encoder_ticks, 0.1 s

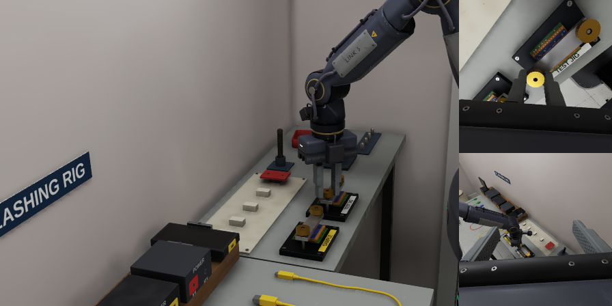R joints 40 -28 33 77 49 83 130, 326 -115 583, 59 70 -41, 77 -64 1, 110. L joints -13 24 -8 114 -23 47 153, 406 190 55, 0 0 -100, -77 -64 0, 25. Torso joints 424. Camera 69 1429 619, 38 -86 -35, -92 -39 -5
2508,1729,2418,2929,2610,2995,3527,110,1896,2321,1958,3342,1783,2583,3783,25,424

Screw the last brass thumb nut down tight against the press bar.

2508,1728,2418,2929,2610,2995,3527,110,1910,2319,1975,3342,1775,2587,3710,15,424
